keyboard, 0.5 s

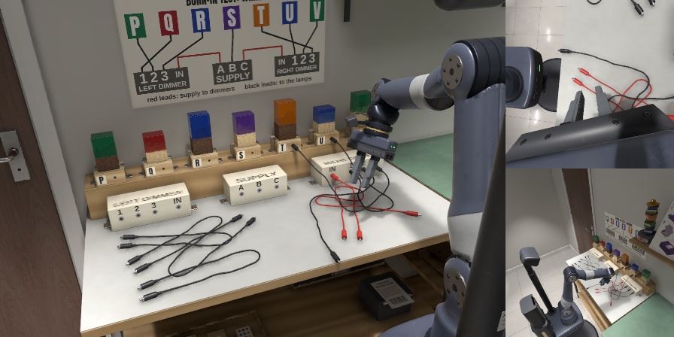R 246 493 933, -32 91 -26, -63 0 78, 24. Base. Camera 621, -2 43 90, 100 5 0

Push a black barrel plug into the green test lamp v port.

> a49 f12 s69 q40
